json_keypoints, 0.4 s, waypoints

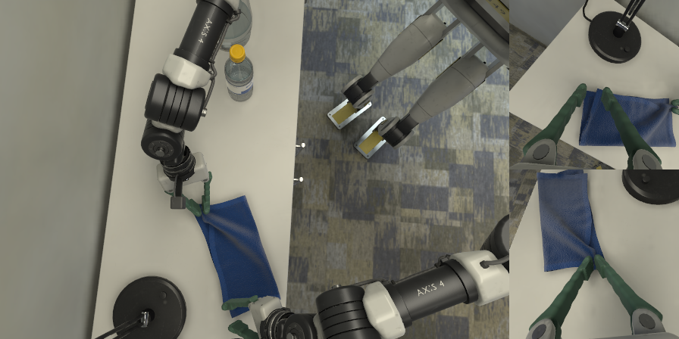R 821 -106 22, 22 50 -84, 92 -40 0, 3. L 913 127 60, 48 -29 -83, -39 -92 10, 32. Camera 741 -12 859, -9 -10 -99, -76 65 1
{"right": {"points": [795.0, -166.3, 122.8, 810.7, -101.8, 22.2, 831.8, -110.9, 22.2]}, "left": {"points": [855.8, 162.0, 159.6, 903.1, 103.1, 62.8, 923.3, 150.8, 57.7]}}

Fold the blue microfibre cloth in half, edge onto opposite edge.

{"right": {"points": [796.6, -164.1, 136.4, 810.9, -99.0, 35.8, 834.6, -109.3, 35.8]}, "left": {"points": [865.1, 135.3, 140.4, 909.7, 76.7, 42.2, 933.1, 123.1, 38.9]}}
